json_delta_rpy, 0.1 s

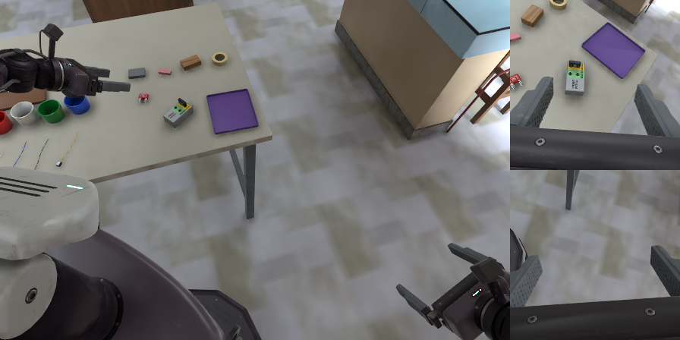R 390 -377 280, 44 48 -76, 88 -40 25, 110. L 442 423 278, 76 -23 -61, -17 -97 15, 82. Camera 109 -178 859, 44 25 -86, 52 -85 1

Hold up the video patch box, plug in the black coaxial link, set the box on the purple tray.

{"right": {"position": {"x": 0.0, "y": -0.1, "z": 0.0}}, "left": {"position": {"x": 13.0, "y": -1.3, "z": -20.0}, "rotation": {"roll": 0.8, "pitch": -0.5, "yaw": 0.3}}}
